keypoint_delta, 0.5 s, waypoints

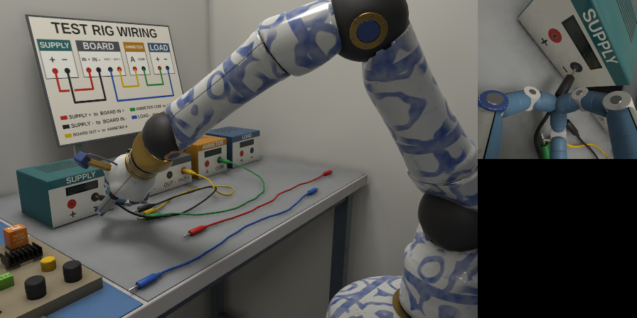R -253 274 746, -56 62 55, 40 -37 84, 0, tips 0 -9 133, 5 3 131, -7 6 133. Base. Camera 323, 0 25 97, 100 0 0

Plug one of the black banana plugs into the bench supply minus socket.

R500500500502499504498502496t500506496i494497496m508494494 B500500500
